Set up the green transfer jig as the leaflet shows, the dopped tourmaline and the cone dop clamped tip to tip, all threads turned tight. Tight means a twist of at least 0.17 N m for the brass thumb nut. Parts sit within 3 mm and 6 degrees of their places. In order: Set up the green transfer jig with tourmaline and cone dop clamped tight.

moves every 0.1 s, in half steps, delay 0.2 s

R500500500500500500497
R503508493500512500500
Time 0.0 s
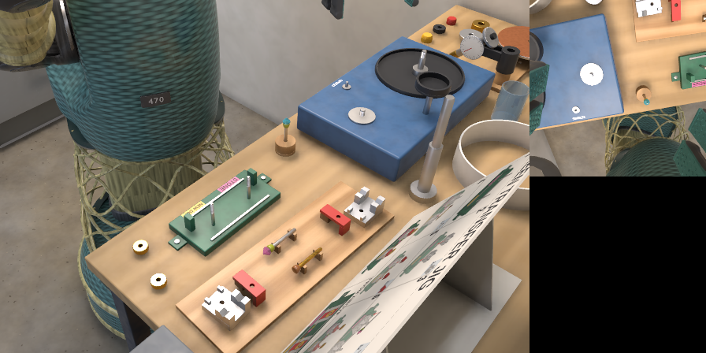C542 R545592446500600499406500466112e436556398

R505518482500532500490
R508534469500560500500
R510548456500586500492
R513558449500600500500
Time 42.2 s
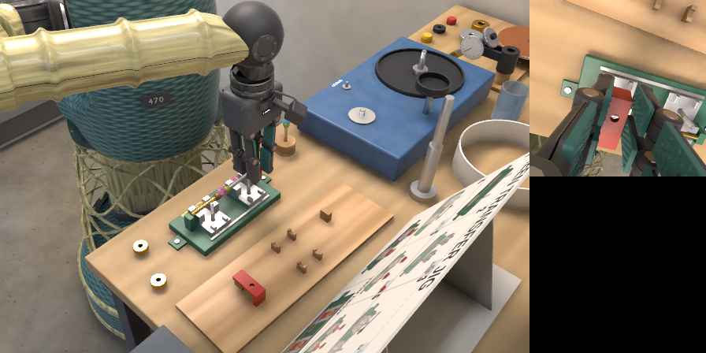C542 R500648418500600500433500426019e389582371

hold
R500500500
hold
hold
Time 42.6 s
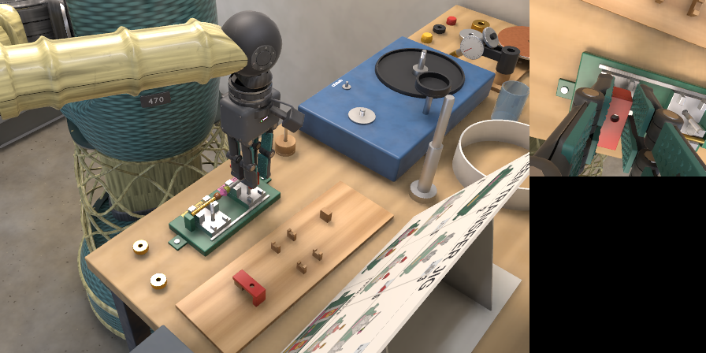C542 R500650418500600500433500426019e389584371

R501500502
R503504501
R503508498
R502508499
R500508500
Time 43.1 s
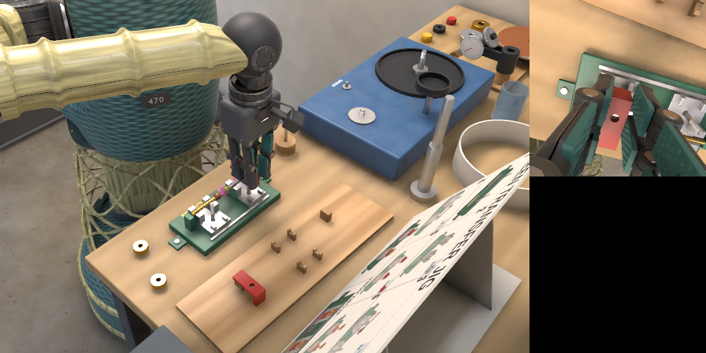C542 R500651418500600500433500426019e389584371

R500510500
R500512500
R500512500
R501510502
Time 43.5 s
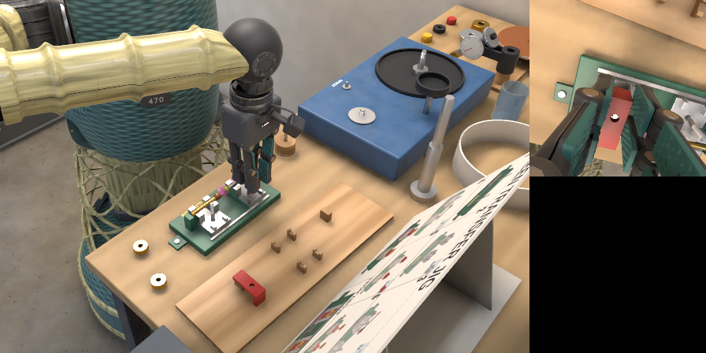C542 R500653418500600500433500426019e390585370

R501510502
R500510500
R500510500
R500508500
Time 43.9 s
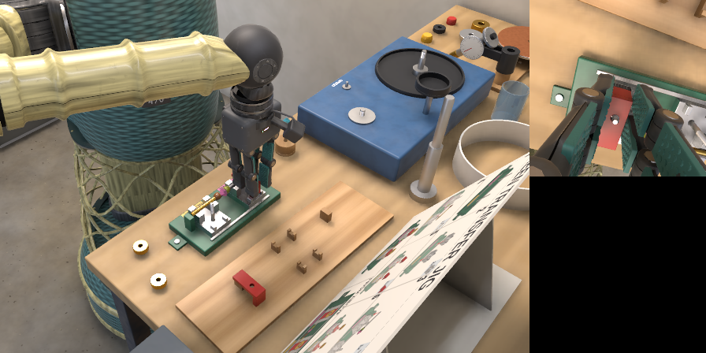C542 R500655418500600500433500426019e390586370

hold
hold
R500502500500500500510
R500498500500500500509
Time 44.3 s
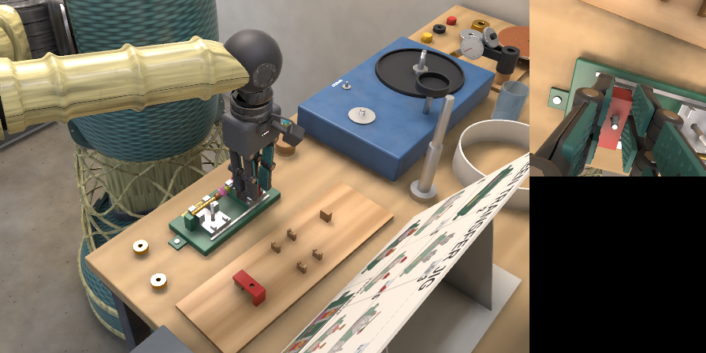C542 R500657418500600500433500426019e390587370

R500478500
R500456493
R503452460
R504460421500502500503
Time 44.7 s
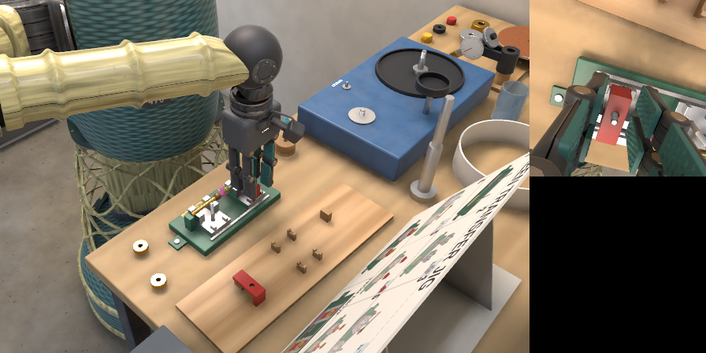C542 R500654417500600500433500426028e390586370

R503476394500504500500
R504492384
R505500378500502500500e480526491
R505504381500504500503e487528491
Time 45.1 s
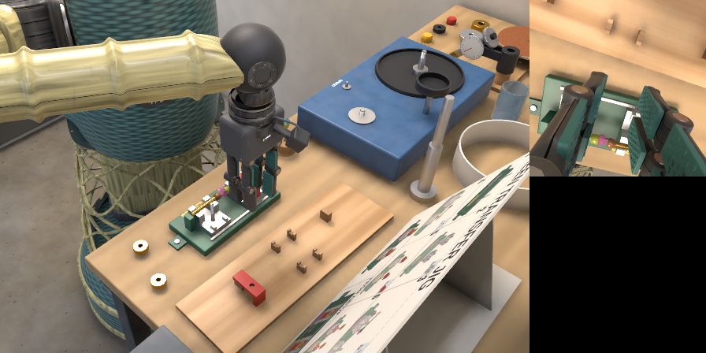C542 R501646399500600500431500427031e384585370

R503510386497504499500e492526491
R504518402
R504532436
R503540472
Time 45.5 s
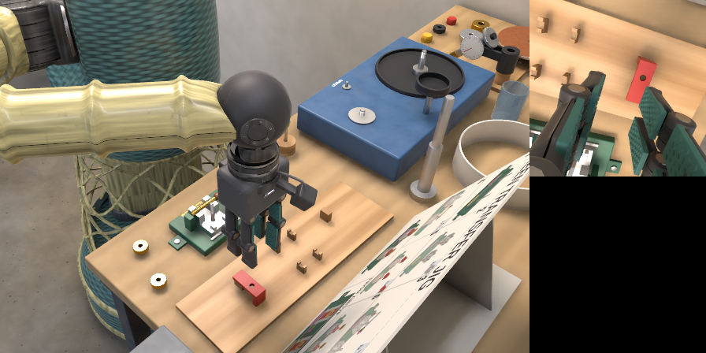C542 R502648374500600501430501429034e381591368

R501528494
R500510500
hold
R501500502
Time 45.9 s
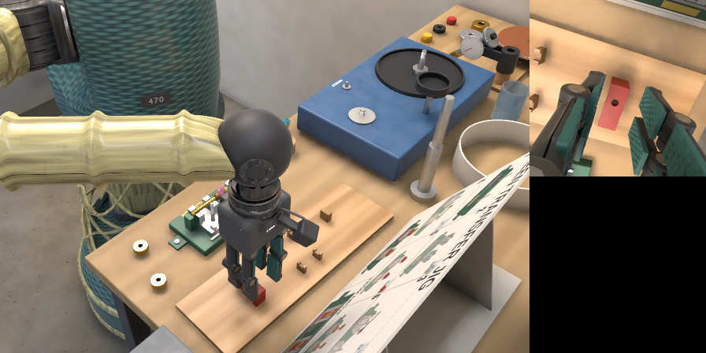C542 R502654368500600500430500429034e381595367

hold
hold
R503518501500502500500
R504534500
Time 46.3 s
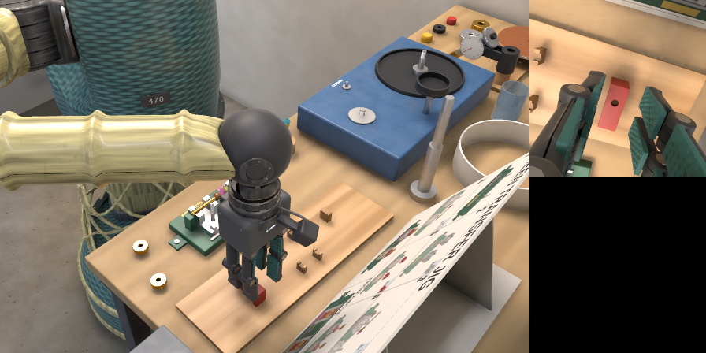C542 R502654368500600500430500429034e381595367

R503534501
R500524500
R500512500
R500506500
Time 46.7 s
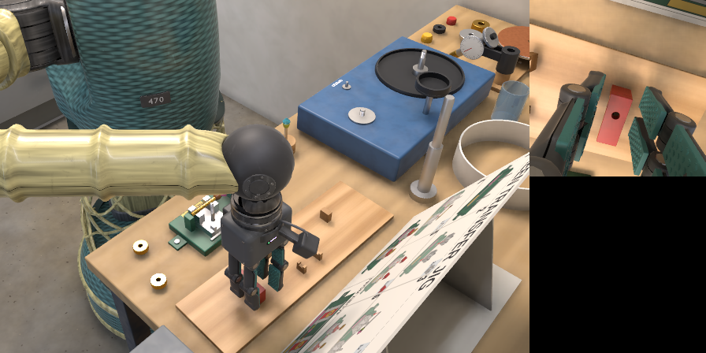C542 R503660368500600500429500429034e382597366

hold
R500498500500500500475
hold
R501500502
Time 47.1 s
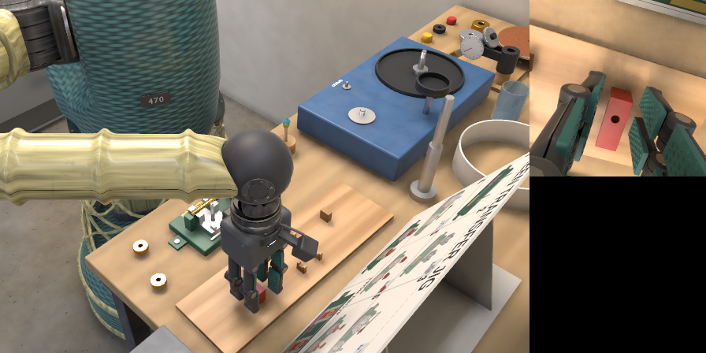C542 R503661368500600500429500429034e382598366

hold
hold
hold
R500478500
R500454500
